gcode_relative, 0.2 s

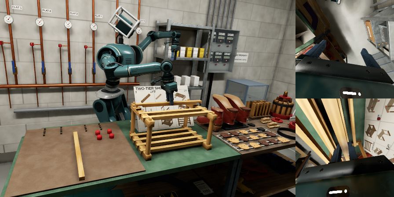R 550 -398 241, 16 14 -98, -67 75 0, 21. L 390 335 417, 0 0 -100, 0 100 0, 110. Base. Camera 771 -1481 578, -30 91 -28, 94 33 7

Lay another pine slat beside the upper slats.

T1 G91 G1 X0.6 Y0.7 Z-5.9 A0.4 B0.1 C-0.4 S0.2
